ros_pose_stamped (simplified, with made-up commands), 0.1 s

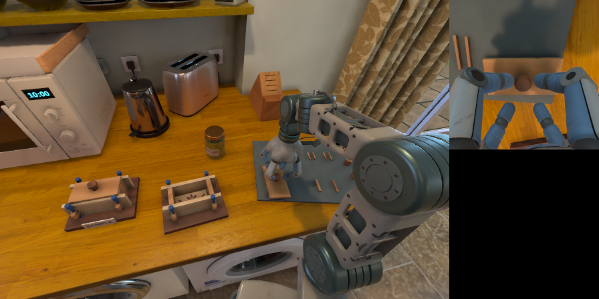R 486 172 86, 0 0 -100, -93 37 0, 47, tips 0 -33 157, 33 0 157, 0 33 157, -33 0 157. Base. Head 21 45. Camera 17 192 624, 66 25 -71, 36 -93 0
pose: {position: {x: 0.4856, y: 0.1719, z: 0.0862}, orientation: {x: -0.563, y: 0.827, z: 0.002, w: 0.000}}
gripper: {position: 0.0470}
thumb: {thumb_x: 0.0000, thumb_y: -0.0328, thumb_z: 0.1573}
index: {index_x: 0.0327, index_y: 0.0000, index_z: 0.1572}
middle: {middle_x: 0.0000, middle_y: 0.0332, middle_z: 0.1569}
ring: {ring_x: -0.0327, ring_y: 0.0000, ring_z: 0.1570}
base: {forward: 0.0000, left: 0.0000, turn_left: 0.000}
head: {pan: 0.367, tilt: 0.784}

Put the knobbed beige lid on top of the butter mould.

pose: {position: {x: 0.4906, y: 0.1673, z: 0.0801}, orientation: {x: -0.563, y: 0.827, z: -0.002, w: -0.001}}
thumb: {thumb_x: 0.0000, thumb_y: -0.0327, thumb_z: 0.1571}
index: {index_x: 0.0333, index_y: 0.0000, index_z: 0.1571}
middle: {middle_x: 0.0000, middle_y: 0.0331, middle_z: 0.1570}
ring: {ring_x: -0.0330, ring_y: 0.0000, ring_z: 0.1570}
